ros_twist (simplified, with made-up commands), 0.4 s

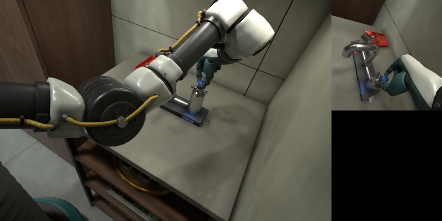R 586 -462 146, 0 0 -100, 77 64 0, 7, tips 16 32 124, 15 61 125, 7 45 63, -10 42 56, -22 42 51. Base. Camera 73 -540 500, 68 23 -70, 43 -90 11

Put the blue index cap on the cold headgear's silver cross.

twist: {linear: {x: 0.001, y: -0.001, z: -0.013}, angular: {x: 0.00, y: 0.00, z: 0.00}}
gripper: {position: 0.000}
thumb: {thumb_x: 0.000, thumb_y: 0.000, thumb_z: 0.000}
index: {index_x: 0.000, index_y: 0.000, index_z: 0.000}
middle: {middle_x: 0.000, middle_y: 0.000, middle_z: 0.000}
ring: {ring_x: 0.000, ring_y: 0.000, ring_z: 0.000}
little: {little_x: 0.000, little_y: 0.000, little_z: 0.000}
cmd_vel: {linear: {x: 0.000, y: 0.000}, angular: {z: 0.000}}
